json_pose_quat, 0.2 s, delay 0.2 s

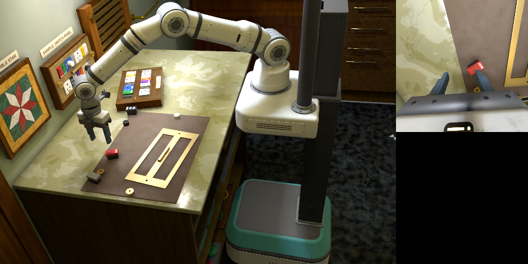R 644 376 88, 1 0 -100, -99 12 -1, 62. Base. Camera -88 1347 940, 27 -75 -60, -96 -26 -9
{"arm": {"position": [0.644, 0.376, 0.088], "rotation": [0.003, -0.662, 0.750, -0.003], "gripper": 0.062}, "base": [0.000, 0.000, 0.000]}

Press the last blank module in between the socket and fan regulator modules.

{"arm": {"position": [0.619, 0.491, 0.084], "rotation": [0.004, -0.625, 0.780, -0.002]}}
